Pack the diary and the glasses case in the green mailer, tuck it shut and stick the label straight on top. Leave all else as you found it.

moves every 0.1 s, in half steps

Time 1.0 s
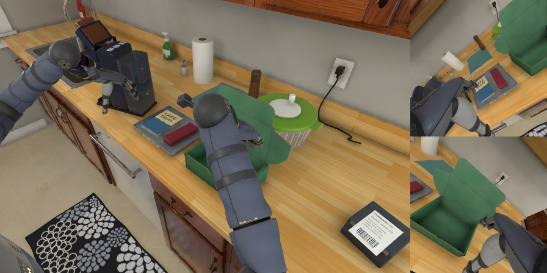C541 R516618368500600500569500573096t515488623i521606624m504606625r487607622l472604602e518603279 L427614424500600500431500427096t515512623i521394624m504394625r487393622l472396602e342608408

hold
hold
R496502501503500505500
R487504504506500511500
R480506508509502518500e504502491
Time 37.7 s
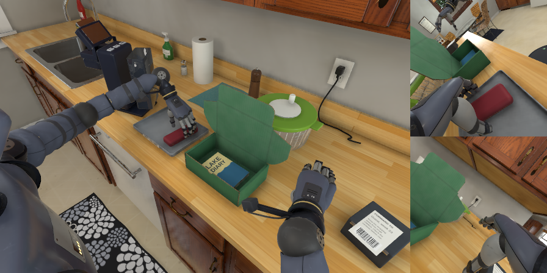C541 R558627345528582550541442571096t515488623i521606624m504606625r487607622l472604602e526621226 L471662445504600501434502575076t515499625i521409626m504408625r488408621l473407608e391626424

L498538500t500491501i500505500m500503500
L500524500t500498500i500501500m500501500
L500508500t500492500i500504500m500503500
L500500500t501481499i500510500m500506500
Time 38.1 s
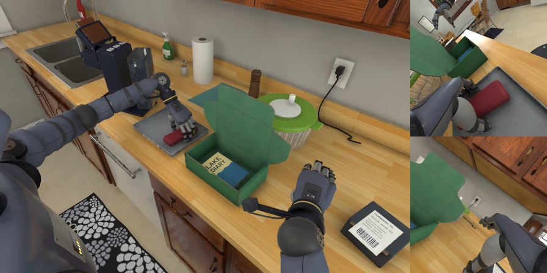C541 R558627345528582550541443571096t515488623i521606624m504606625r487607622l472604602e526621226 L471666445504600501434502575066t515493625i521413626m504411625r488409621l473407608e391628423

Lt500502499i500498500m500499500l500501501
Lt500503499i500502500m500503500r500505500l500508502
Lt499505500i500499500m500505500l500508501
Lt500501500i500499500m500505500r500505500l500504500
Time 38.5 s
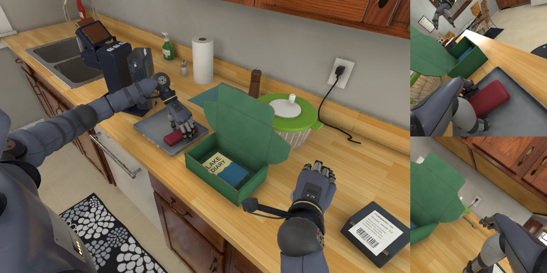C541 R558627345528582550541443571096t515488623i521606624m504606625r487607622l472604602e526621226 L471666445504600501433502575061t515491625i521415626m504416625r488414621l473416610e391628423

Lm500505500r500505500
Lm500505500r500505500l500503499
Li500498500m500505500r500505500l500505500
Lm500505500r500505500l500506500
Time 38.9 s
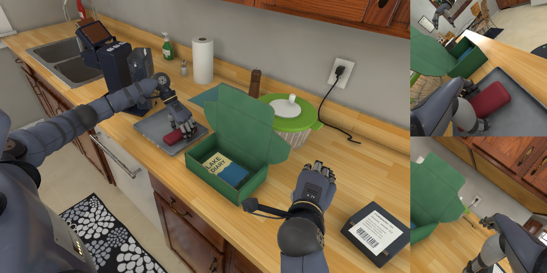C541 R558627345528582550541442571096t515488623i521606624m504606625r487607622l472604602e526621226 L471666445504600501433502575060t515492625i521412626m504421626r488420621l473419609e391628423

Lm500506500r500505500l500506500
Li500498500m500506500r500505500l500506500
Lm500501500r500501500l500501500
Lt500489500i500504500m500502499r500499500l500496500
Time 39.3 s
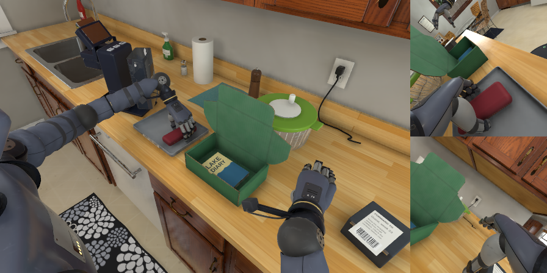C541 R558627345528582550541442571096t515488623i521606624m504606625r487607622l472604602e526621226 L471666445504600501433502575060t515493625i521410626m504424626r488424621l473424609e391628423

Lt501478498i500510500m500504498
Lt501472496i499513500m500507498
L500498500t500477496m501510497r500504500
L500494500t499476495i500511498m501519496r500506499l500506500
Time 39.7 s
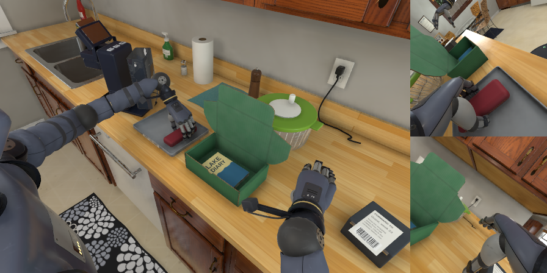C541 R558627345528582550541442571096t515488623i521606624m504606625r487607622l472604602e526621226 L471666446504600501433502575050t517485625i520419626m504421626r487422622l473420609e391628423

L500486500
L500476500t499475495
L500452500i500508499r501505500l500501500
L500428498500498500500
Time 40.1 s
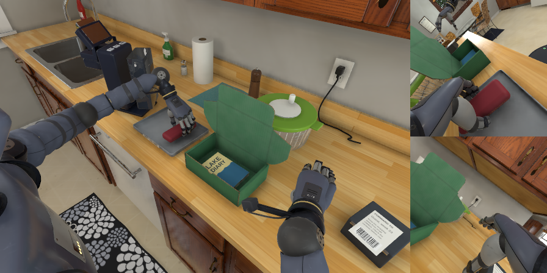C541 R558627345528582550541443571096t515488623i521606624m504606625r487607622l472604602e526621226 L471659446504600501433502575049t517487625i521422625m503424626r488424622l472425609e391626424

L500414492500490500500t498472494i500507499m501516496
L499418484500480500500
L498444477500470500500
L499474473500464500500e456500504
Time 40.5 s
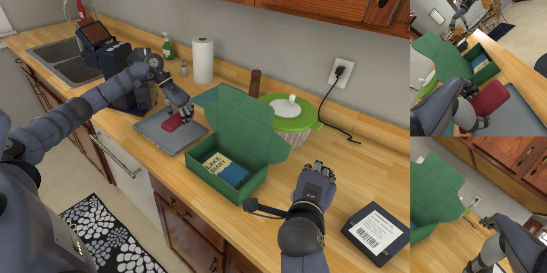C541 R558627345528582550541442571096t515488623i521606624m504606625r487607622l472604602e526621226 L471645442504600502422502562049t517487625i521421625m504423626r488424622l472425609e388622426

L500490469498462500500t497473494r500505499e453500503
L500492469498462500500e455500501
L500492469500460500500e462506499
L500492469500460500500e466506497
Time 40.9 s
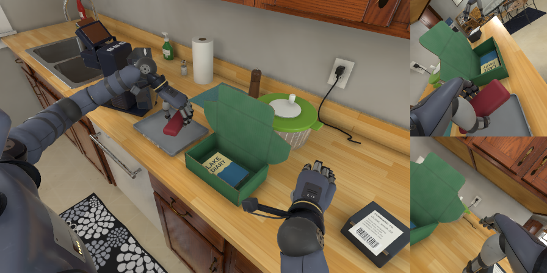C541 R558627345528582550541443571096t515488623i521606624m504606625r487607622l472604602e526621226 L471643436503600503407502537049t517487624i521422625m504424626r488424622l472425609e378623426

L500490471500460500500e472500498
L500490471498460500500e476496499
L500490469498460500500t496473494e480494500
L502492470500462500500e484492501
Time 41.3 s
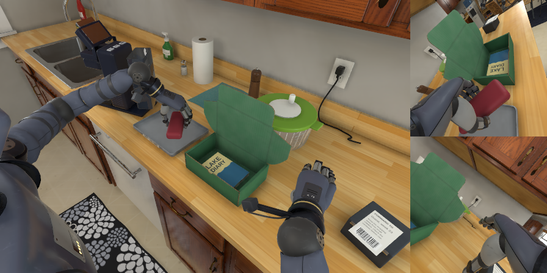C541 R558627345528582550541443571096t515488623i521606624m504606625r487607622l472604602e526621225 L471641429502600503400502509049t516487624i521422625m504424626r488424622l472425609e373622426

L509492467500462500500e498494502
L518492463500460500500l500502500e516500501
L533494458500460500500
L549496450500460500500
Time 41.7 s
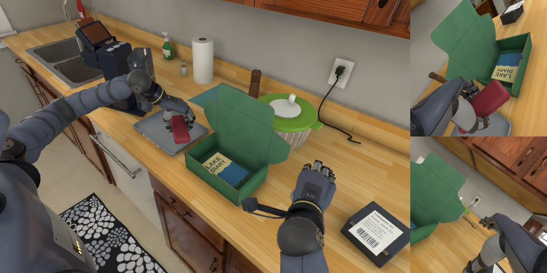C541 R558627345529582550541442571096t515488623i521606624m504606625r487607622l472604602e526621225 L476640421501600504402502480049t516487624i521422625m504424626r487424622l472426609e376622426

L564500443500460500500
L578500438500460500500
L584500435500460500500
L589500434500460500500
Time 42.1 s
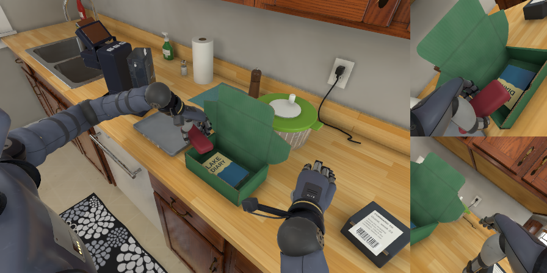C541 R558627345529582550541443571096t515488623i521606624m504606625r487607622l472604602e526621225 L492640408500600504412502452049t516487624i521422625m504424626r487424622l472426609e398623424

L590502434500462500500
L586502435500462500500e620488450
L572500445500468500500e599484452
L555500458500476498500
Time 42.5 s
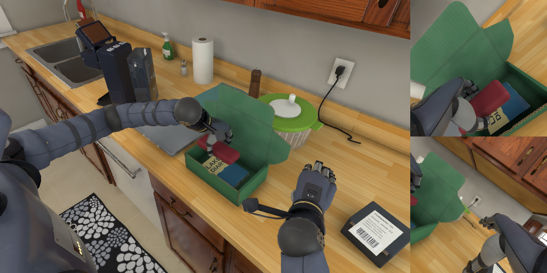C541 R559627345528582550541443571096t515488623i521606624m504606625r487607622l472604602e526621226 L509641396499600504427502432049t516487624i521422625m504424626r487424622l472426609e423621414

L529500477500486498500
hold
L498498502t496472494l501501500
hold
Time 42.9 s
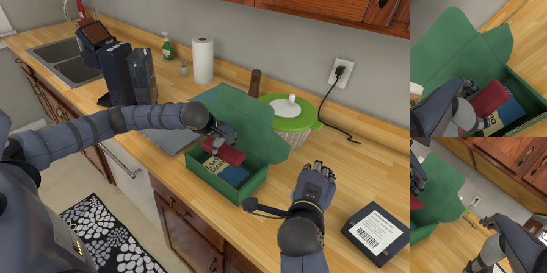C541 R558627345528582550541442571096t515488623i521606624m504606625r487607622l472604602e526622226 L512641394499600504430502429049t515487624i521422625m504424626r487424622l473425609e428621411

L500504500
L507520505
L510538512
L508552510
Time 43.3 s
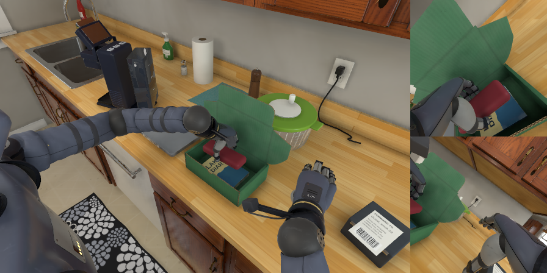C541 R558627345528582550541442571096t515488623i521606624m504606625r487607622l472604602e526622226 L513646395499600504430502429049t515487624i521422625m504424626r487424622l473425609e427623410

L503558507
L502560502
L500556500
L498546498
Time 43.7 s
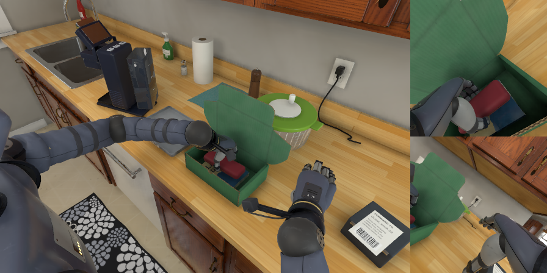C541 R558627345528582550541443571096t515488623i521606624m504606625r487607622l472604602e526621226 L513659396499600504430502429049t515487624i521422625m504424626r487424622l473425609e425630409

L500532500i500505500m501516495l500501500e494510499
L500518500
hold
hold
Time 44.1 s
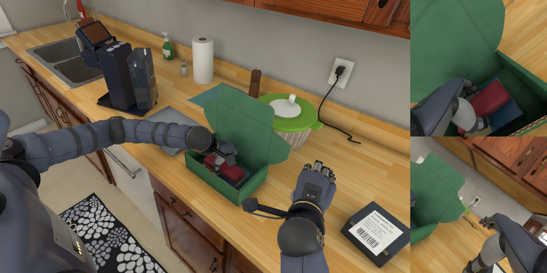C541 R558627345528582550541442571096t515488623i521606624m504606625r487607622l472604602e526621225 L514662396499600504430502429049t515487624i521422625m504424626r487424622l473425609e424631409

hold
Lt497479497i500504500m501512497r501504499
Lt499493499i500501500m500504499r500501500l500501500
Lt500501500i500499500m500499500r500499500l500499500
Lt500502500i500498500m500498500r500498500l500497500
Lt500503500i500496500m500497500r500496500l500496500
Lt500503500i500495500m500496500r500495500l500495500
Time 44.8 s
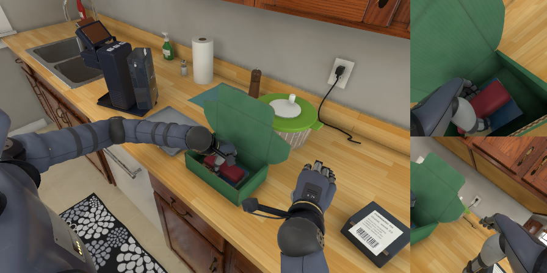C541 R558627345528582550541442571096t515488623i521606624m504606625r487607622l472604602e526621225 L514662396499600504430502429054t515490624i521420626m504422626r488422622l473423609e424631409

Lt500506500i500493500m500490500r500490500l500488500
Lt500503500m500492499r500492500
hold
hold
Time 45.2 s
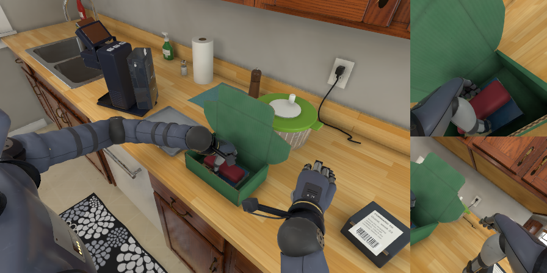C541 R558627345528582550541442571096t515488623i521606624m504606625r487607622l472604602e526621225 L514662396499600504430502429067t515494624i521413626m503412625r488412622l473410609e424631409

L500496500t500499500
L500470500m501501500
L498442500502500498500
L495426495510500492500
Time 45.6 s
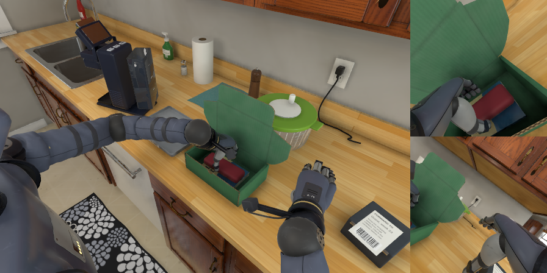C541 R558627345528582550541442571096t515488623i521606624m504606625r487607622l472604602e526621225 L513654396500600505430504429066t515494624i521413626m504413625r488412622l473410609e425629410

L491424492518500483500
L490432490523500476500e491476515
L488444489525500474500
L488452489525502474500
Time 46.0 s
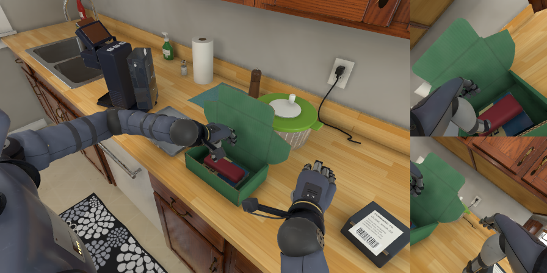C541 R558627345528582550541442571096t515488623i521606624m504606625r487607622l472604602e526621225 L512641394515597520432525431066t515494624i521413626m504413625r488412622l473410609e424624412

L490452490525502474500
L490450488525500474500
L490450490525500474500
L493452493525500474500
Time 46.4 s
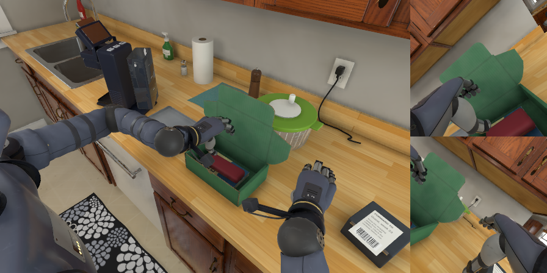C541 R558627345528582550541442571096t515488623i521606624m504606625r487607622l472604602e526621225 L510629393535585539440553440066t515494624i521413626m504413625r488412622l473410609e422622414

L498454498526500472500e496482507
L505456503525502474500
L512456511525502474500
L515456515525500474500
